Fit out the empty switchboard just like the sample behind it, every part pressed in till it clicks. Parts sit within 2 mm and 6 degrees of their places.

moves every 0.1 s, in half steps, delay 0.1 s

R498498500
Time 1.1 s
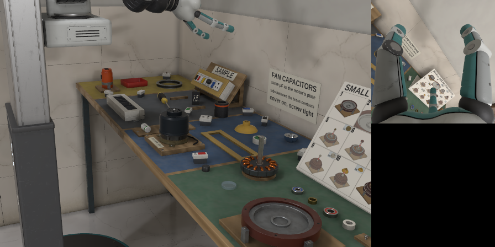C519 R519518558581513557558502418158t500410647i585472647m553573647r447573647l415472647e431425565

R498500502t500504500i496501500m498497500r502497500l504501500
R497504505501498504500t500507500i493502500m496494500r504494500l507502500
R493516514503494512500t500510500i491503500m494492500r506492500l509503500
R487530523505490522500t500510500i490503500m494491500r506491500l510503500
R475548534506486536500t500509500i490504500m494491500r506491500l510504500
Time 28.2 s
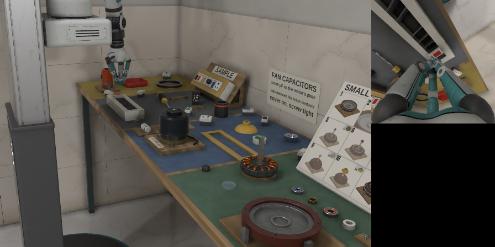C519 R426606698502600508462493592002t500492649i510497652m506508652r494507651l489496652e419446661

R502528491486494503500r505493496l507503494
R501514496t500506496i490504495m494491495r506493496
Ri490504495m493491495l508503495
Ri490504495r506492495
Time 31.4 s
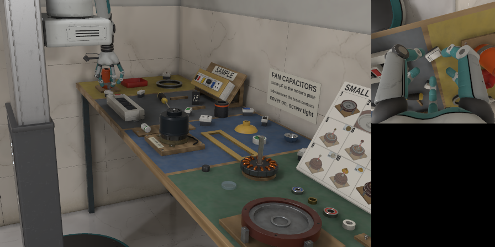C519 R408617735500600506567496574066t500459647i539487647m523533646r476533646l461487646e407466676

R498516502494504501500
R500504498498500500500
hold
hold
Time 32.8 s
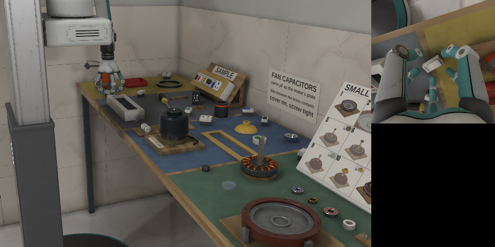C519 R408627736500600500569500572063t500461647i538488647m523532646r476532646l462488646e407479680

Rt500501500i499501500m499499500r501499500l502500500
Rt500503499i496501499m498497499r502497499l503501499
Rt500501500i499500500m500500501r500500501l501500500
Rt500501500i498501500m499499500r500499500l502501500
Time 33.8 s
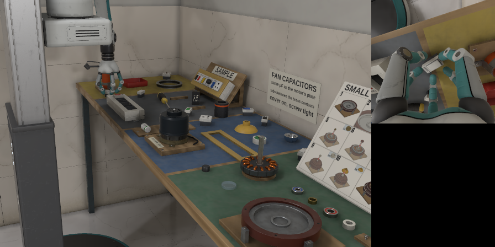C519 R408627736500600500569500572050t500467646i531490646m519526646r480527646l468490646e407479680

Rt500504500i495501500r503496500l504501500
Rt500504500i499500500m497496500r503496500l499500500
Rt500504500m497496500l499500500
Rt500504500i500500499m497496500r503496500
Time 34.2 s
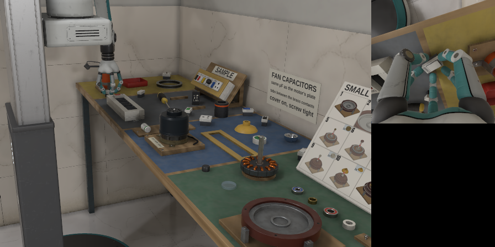C519 R408627736500600500569500572040t500472646i529491647m516522646r483523647l470490647e407479680

Rt500504501m497496500r503496500
Rt500504500m497496500r503496500
Rt500504500m497496500r503496500
Rt500505500m497496500r503496500
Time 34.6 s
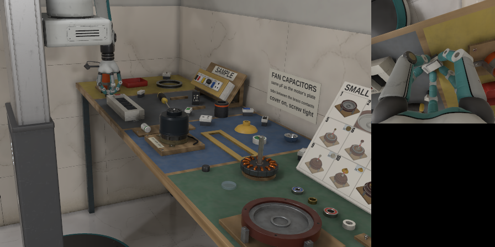C519 R408627736500600500569500572029t500477647i529491646m512517647r487518647l469490647e407479680

Rt500505500m497496500r503496500
Rt500503500m500499500r503496500
Rt500502499m499498499r501499499l502500499
Rt500505497i495502498m496494496r503495497l507502498
Rt500508496i490503496m493490494r506492494l511503496
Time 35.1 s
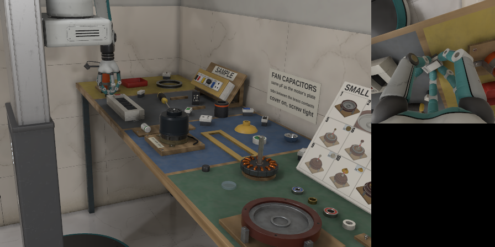C519 R408627736500600500569500572023t500480647i529491646m511516648r489516647l469490647e407479680

R500496498t500510495i488504495m492488492r507489493l512504495
R499480496504500499500i489503496
R502458491508496500500m493489494r505491495
R510426481518486498500
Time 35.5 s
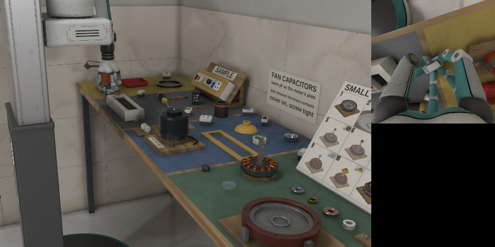C519 R408626736500600501569499572020t500481647i527492646m510514646r490514646l471491646e407477680

R518402468528476496500m494490494
R517414464527474494500
R516448468519478494500
R513472477511480494500
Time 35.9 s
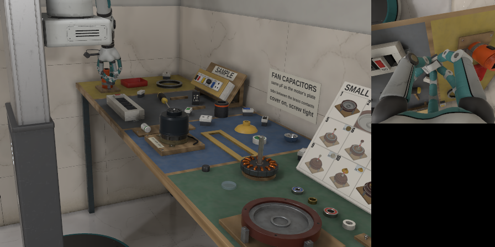C519 R411608731501598518558484580020t500481647i527491646m510514646r490514646l471491646e408457670

R514478479509480494500
R513476477511480494500
R513474473511482494500
R514476470511480494500
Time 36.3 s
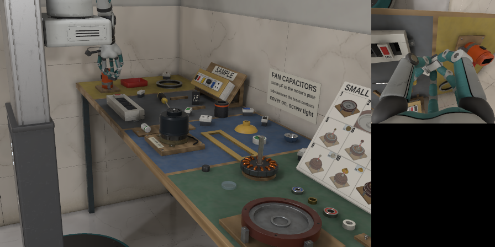C519 R414603726502596527544474586020t500481647i527491646m510514646r490514646l471491646e410450665

R522484458510468488500m495489494r504491495l511503496
R531492442506454480500
R532496432499446476500
R533502427485442479500
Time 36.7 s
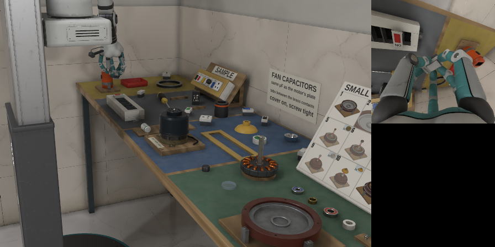C519 R418599718503594535518465592020t500481647i527491646m510514646r490514646l471491646e412445661

R528504439478450484500
R516508460482468492500
R509510476487482495500
R508510482489486496500
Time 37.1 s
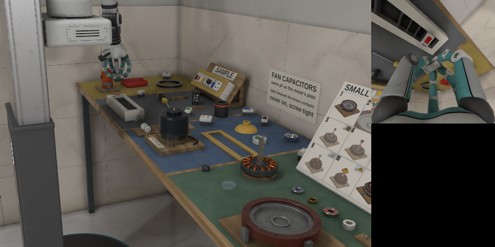C519 R424601705504597525481477595020t500481647i527491646m510514646r490514646l471491646e416443658

R507508484489486498500
R506508482488486501500
R506508482488488501500m496489494r503491495
R506508482490486500500
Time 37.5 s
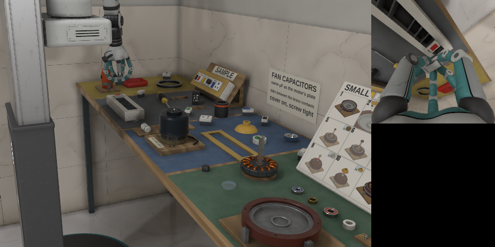C519 R425603701503599516470486594020t500481647i527491646m510514646r490514646l471491646e417444660

R506518482486486501500
R506534482480484502500
R505538485482488504500
R502526491490494502500
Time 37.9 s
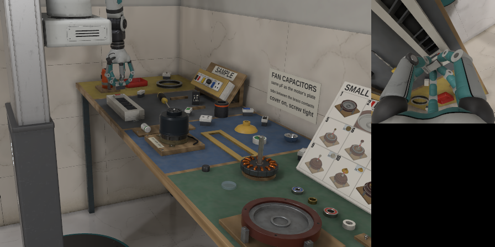C519 R427608697501600505459496591020t500481647i527491646m510514646r490514646l471491646e419449663

R499510496496498501500
hold
R500498498t500510495i489503495r502491496l512502495
hold
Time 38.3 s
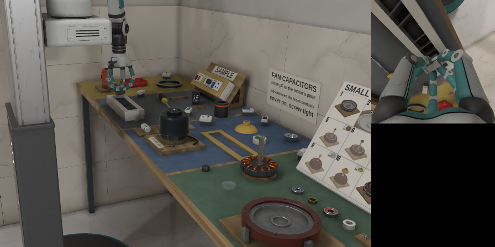C519 R427612696500600500457500590020t500481647i527491646m510514646r490514646l471491646e420452665

hold
R498504498
R497508497
R497512497500498498500
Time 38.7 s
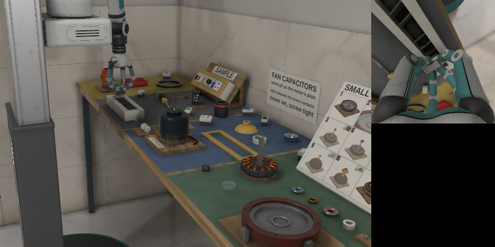C519 R427612696500600500457500590020t500481647i527491646m510514646r489514646l471490646e420453666

R500516498
R500516498500500500500
R500510498
hold
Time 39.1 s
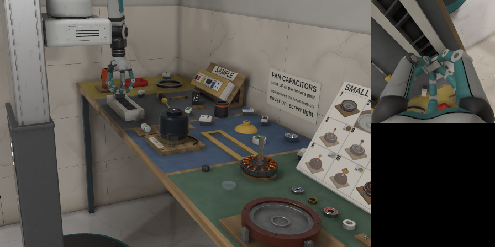C519 R427616696500600499456501590020t500481647i527491646m510514646r489514646l471490646e421456668

hold
hold
R499500496i489502496m497489495l512504496
R500502498
R498506498
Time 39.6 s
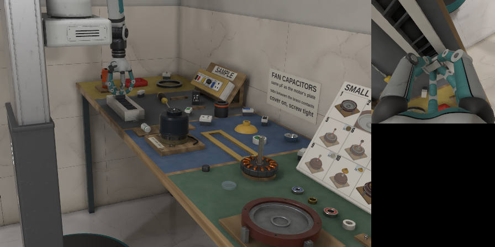C519 R427617696500600500456500590020t500481647i527491646m510514646r489514646l471490646e421456668

R498506498
R499506496
R500506498
R500504498i488502495r502492497l512503495
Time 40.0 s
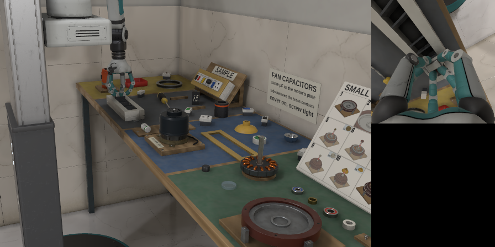C519 R427619696500600499456501590020t500481647i527491646m510514646r490514646l471491646e421457669

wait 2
Rt500506497i494501498m498495498r501496498l506502498
R500500498t500501500i500500501m499500500r500500499l500500501
Rt500499500i501500500m500501500r500501500l499500500
Rm501501500r499501500
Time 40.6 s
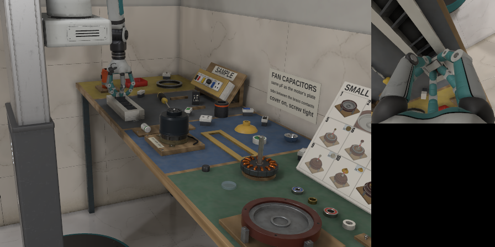C519 R426619696500600500456501590021t500480647i527490646m510514646r489514646l470490647e421458669

Rt500499499i501500499l499500499
R500498498m502502500r499501500
R500494498t500495500i505498500m504505501r496505500l495498500
R500490498t500489499i509497500m509512500r492510500l493497500
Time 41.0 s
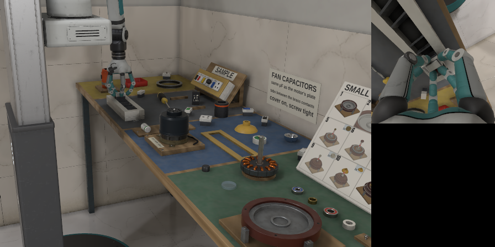C519 R427618696500600500456501590024t500478647i529490646m511515646r489516646l469490646e421458669

R500480498502498500500t500487500i511497501m510513500r491512501l490497500
R500472500506496499500t500487500i512497501m509513500r491512501l489497500
R502472508514484497500t500489500i512497500m508511500r492511500l488497500
R503474516519470494500t500489500i512496500m507510500r492511500l488496500
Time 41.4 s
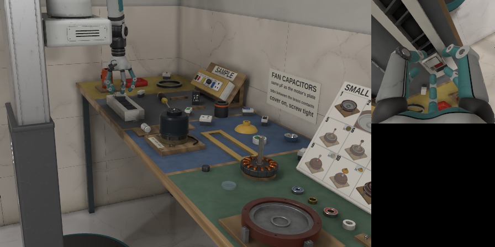C519 R427615697501600502455499589051t500465647i539487647m520527646r481526647l460487647e420454667

R507480523519458492500t500489500i512496500m507510500r493511500l488496500
R506486529518450490500t500489500i511496500m507509500r493510500l489496500
R506490527518450488500t500493500i507498500l494498500
R505492523514456489500i503499500m503504500l498499500
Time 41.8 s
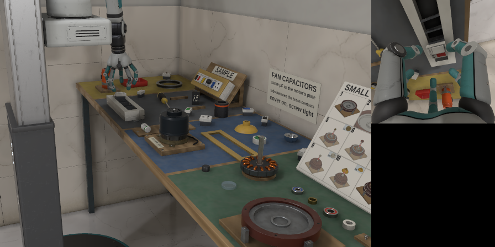C519 R428611703504598518427490567082t500450647i554483647m529539646r471540647l445482647e420451665

R506496517510466490500i499500500l501500500
R502506508507482492500l502500500
R500514500503492497500i497501500l503501500
R500520498500498500500i497501500l503501500
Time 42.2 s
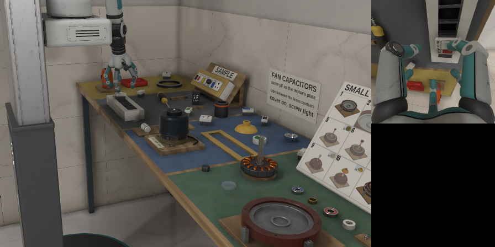C519 R429611707505597525414492550088t500448647i554482647m531542646r470542647l445482647e420451665

R502524498l503501500
R500530498i498500501l503501500
R499528496l503501500
R502532498l503501500
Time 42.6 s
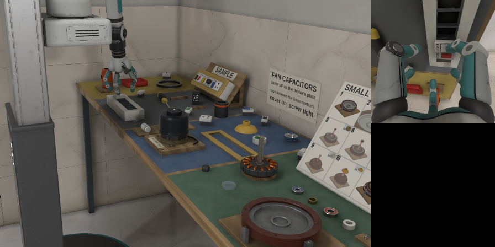C519 R428615706505597523413493549088t500448647i550484644m531542646r470542646l448483647e421455667

R502534500
R502528502i505497505
R501526506i508496507
R504524507510500498500i511495508
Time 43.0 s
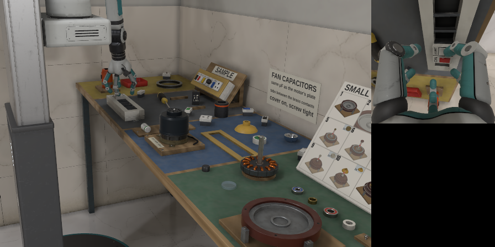C519 R428617705504598521413493549088t500448647i544486641m531542646r470542646l450484647e421457669

Ri514495508
Ri516494509
Ri518493509
R504520507i519493508
